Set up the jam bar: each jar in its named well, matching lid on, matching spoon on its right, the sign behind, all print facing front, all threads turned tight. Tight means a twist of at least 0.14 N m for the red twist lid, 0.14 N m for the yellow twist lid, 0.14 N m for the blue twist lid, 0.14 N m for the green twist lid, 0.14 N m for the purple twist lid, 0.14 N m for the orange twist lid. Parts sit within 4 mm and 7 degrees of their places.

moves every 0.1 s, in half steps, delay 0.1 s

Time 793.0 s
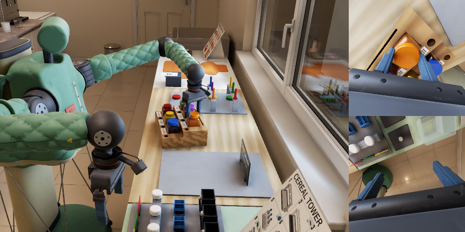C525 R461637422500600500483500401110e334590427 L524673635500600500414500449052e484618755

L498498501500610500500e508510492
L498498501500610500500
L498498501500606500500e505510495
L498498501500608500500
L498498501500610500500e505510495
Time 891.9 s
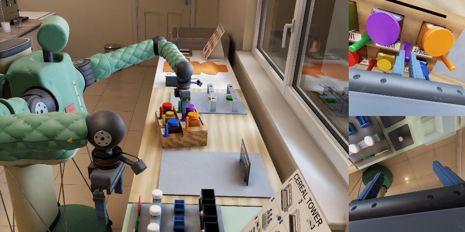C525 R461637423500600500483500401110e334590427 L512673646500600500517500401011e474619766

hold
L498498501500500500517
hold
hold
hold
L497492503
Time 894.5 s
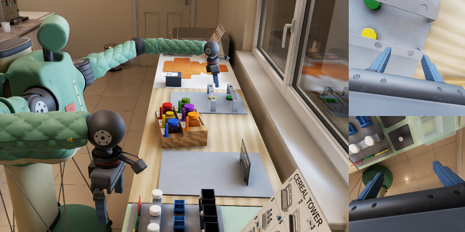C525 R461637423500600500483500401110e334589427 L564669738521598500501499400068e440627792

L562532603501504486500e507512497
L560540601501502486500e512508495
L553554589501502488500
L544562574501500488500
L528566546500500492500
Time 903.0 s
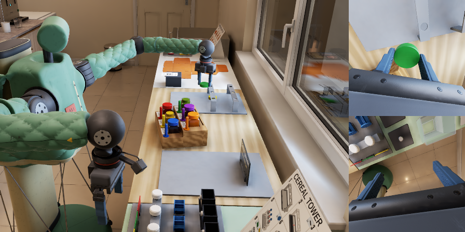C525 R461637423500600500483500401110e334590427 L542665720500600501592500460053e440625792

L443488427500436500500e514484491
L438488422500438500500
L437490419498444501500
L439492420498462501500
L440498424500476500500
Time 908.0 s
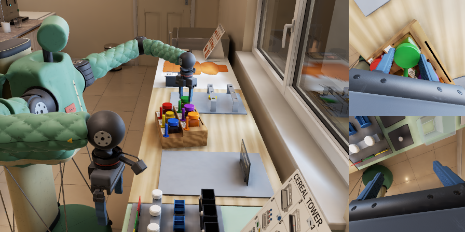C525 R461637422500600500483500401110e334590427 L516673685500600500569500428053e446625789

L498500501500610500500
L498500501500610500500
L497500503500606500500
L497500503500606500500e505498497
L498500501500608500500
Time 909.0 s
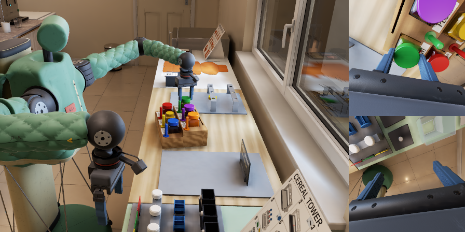C525 R461637422500600500483500401110e334590427 L516673685500600500404500472053e446626789

L498498501500608500500
L498498501500608500500e507498496
L497498503500608500500
L499498504500608500500
L499498504500608500500e507502496
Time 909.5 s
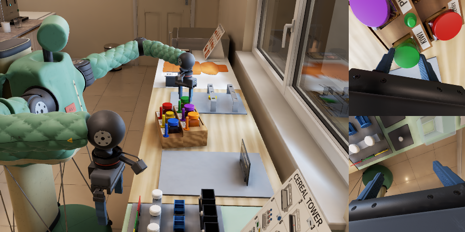C525 R461637423500600500483500401110e334590427 L516673685500600500426500567053e445626790

L498498501502606500500
L498498501500606500500
L499498504500610500500e505498497
L499498504500608500500
L499498504500602500500
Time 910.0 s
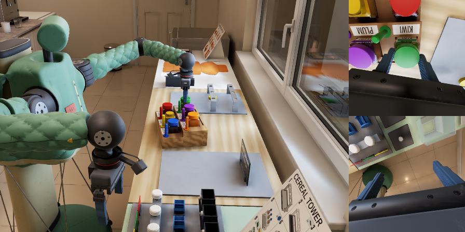C525 R461637423500600500483500401110e334590427 L516673685500600500519500598053e445627789

L499498504500590500500
L500498502500570500510
L498498501500538498509
L498498501500512498500
hold
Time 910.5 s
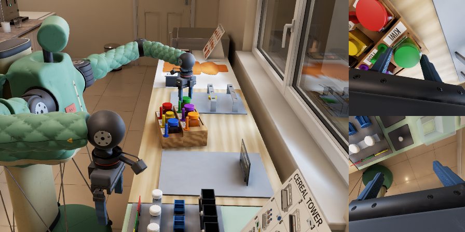C525 R461637423500600500483500401110e334590427 L516673685500600500573500569062e445628789

L500498502500494500500
L500498502500468500500e507494496
L498498501500438500500
L498496501500418500500
L499498504500408500500e505494497
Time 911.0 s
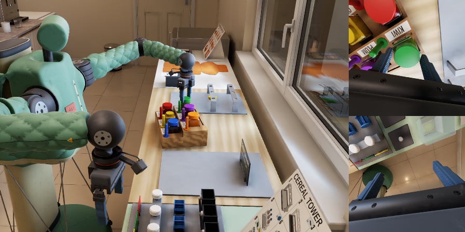C525 R461637423500600500483500401110e334590427 L516673685500600500547500588062e446627789

L500498502500406500500
L498498501500402500500
L498498501500404500500
L499498504500404500500
L500498502500404500500e507496496
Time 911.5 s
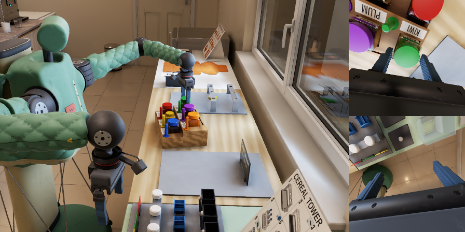C525 R461637422500600500483500401110e334590427 L516673685500600500460500592062e446627789

L500500502500402500500
L498498501500404498500
L498498501500406498500e505494497
L500498502498412500500
L500498502498424500500
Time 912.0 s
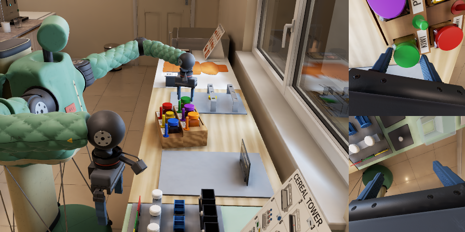C525 R461637423500600500483500401110e334590427 L516673685500600500403500525062e446626789

L497500503500456500500
hold
hold
L500498502500500500480
hold
hold
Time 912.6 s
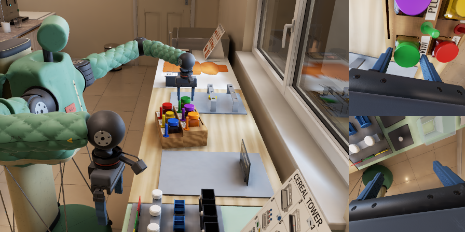C525 R461637423500600500483500401110e334590427 L516673685500600500400500498062e445626789

L498498501
L498498501500506500500
L498498501500532500500
L498498501500562500500
L498498501500580500500e507500496
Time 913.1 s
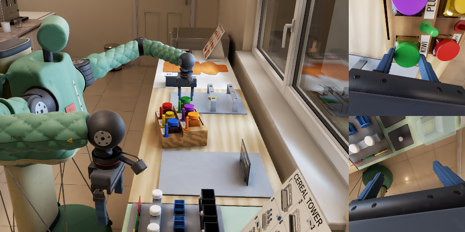C525 R461637423500600500483500401110e334590427 L516673685500600500400500509053e445626789

L498498501500590500500
L498498501500594500500
L498498501500596502500e507498496
L498498501500596502500
L497498503500592500500
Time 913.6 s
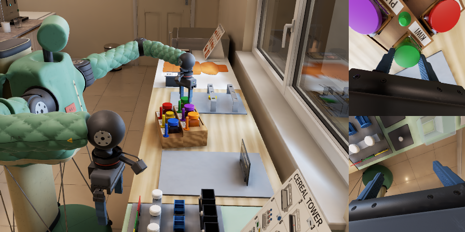C525 R461637423500600500483500401110e334590427 L516674685500600500440500580053e445627789

L497498503500582500500
L497498503500566500500
L497498503502548500500e510496494
L497498503502534500500
L497498503501528502500
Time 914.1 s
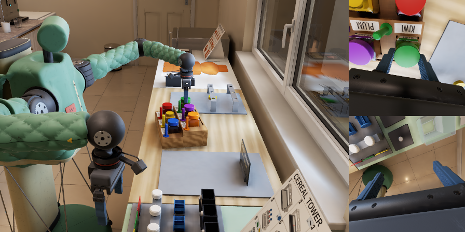C525 R461637422500600500483500401110e334590427 L516674685500600500504500600053e445627789

L497498503500526502500
L497498503500526500500
L497498503502526500500
L497498503502526500500
L497498503502524500500
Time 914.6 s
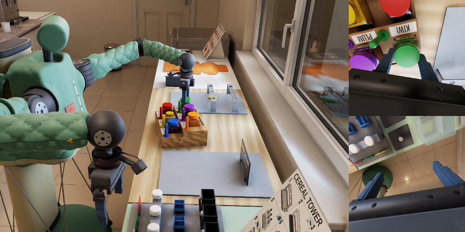C525 R461637423500600500483500401110e334590427 L516674685500600500530500596053e445627789

L497498503500518500500
L497498503500512500500
L497498503502510500500
L497498503502510500500
L497498503501510502500
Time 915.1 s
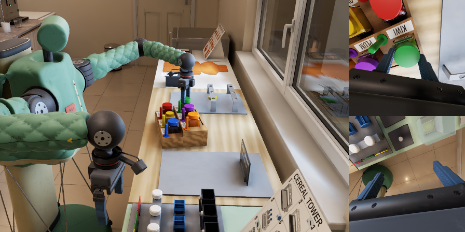C525 R461637423500600500483500401110e334590427 L516674685501600500544500590053e445628789

L497498503500508502500
L498498501500500500500
hold
hold
hold
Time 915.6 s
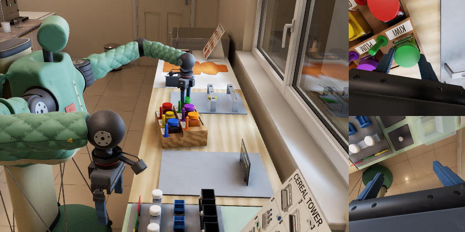C525 R461637423500600500483500401110e334590427 L516674685500600500548500588053e446628789

hold
L500498502500500500515
hold
hold
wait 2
L497488503
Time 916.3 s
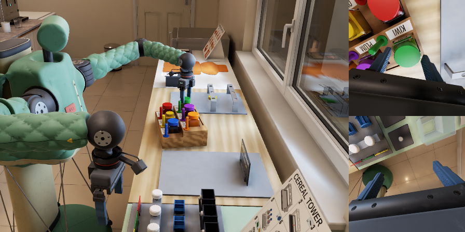C525 R461637423500600500483500401110e334590427 L516674685500600500547500588068e446628789

L499474506
L511462521498496500500
L528460546500490500500
L540470565500470500500
L545488572500448500500
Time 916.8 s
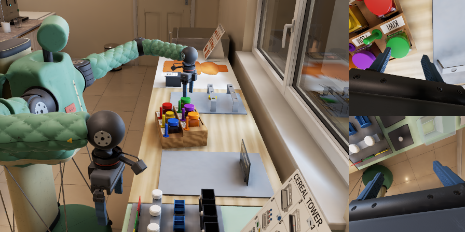C525 R461637422500600500483500401110e334590427 L520666691500600500542500591068e444627790

L543498570500430500500
L539502563500420500500e491496504
L534502555500418498500
L533502553500416498500
L533504553502414499500
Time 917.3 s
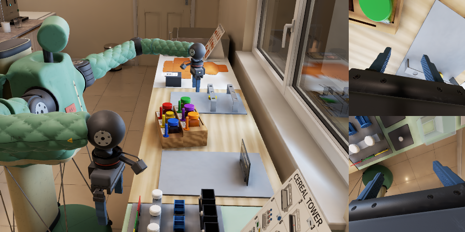C525 R461637423500600500483500401110e334590427 L531666708500600500473501596068e439627793

L534504555503412497500
L533502553503414495500
L533502553505414495500e507494496
L533502553507414497500
L535500553507414497500
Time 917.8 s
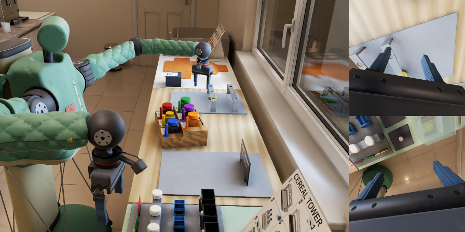C525 R461637423500600500483500401110e334590427 L541668723502600504411500545068e438628794

L533502553507414497500
L532504555507414497500
L532504555506412499500e524492487
L529504550506414501500
L529502550507414504500
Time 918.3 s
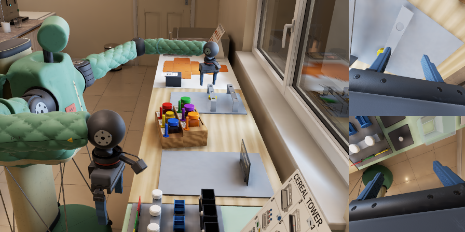C525 R461637423500600500483500401110e334590427 L551669737496600509406500465068e441627792

L531508552507414504500
L531510552505414503500
L531512551503414505500
L534516557503418505500e538498478
L539522561503426505500e539496476
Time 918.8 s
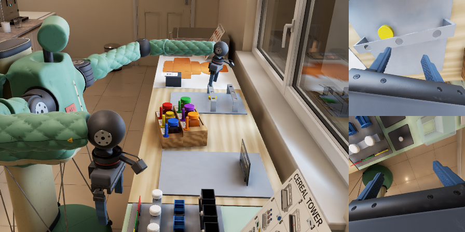C525 R461637423500600500483500401110e334590427 L560672751484599506461499408068e448628788

L544538566503444505500
L545556570501466504500
L534566555501484502500
L520570536
L507556516
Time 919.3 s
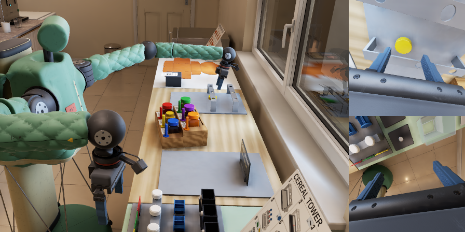C525 R461637423500600500483500401110e334590427 L571687768478598500499500400068e456630783

L501536506500500498500
L498516500
hold
hold
hold
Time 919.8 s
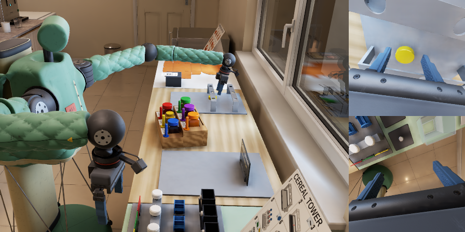C525 R461637423500600500483500401110e334590427 L571694769479598500499500400068e457633782

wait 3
L497496497
hold
L498496500
hold
hold
L496500499
L492502500
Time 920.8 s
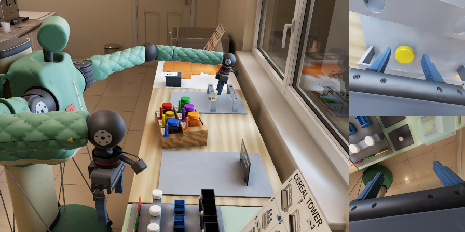C525 R461637423500600500483500401110e334590427 L571694769479598501499500400068e457633782

L485508501
L479514501e498502501
L477522503e493502504
L475526502
L479526501
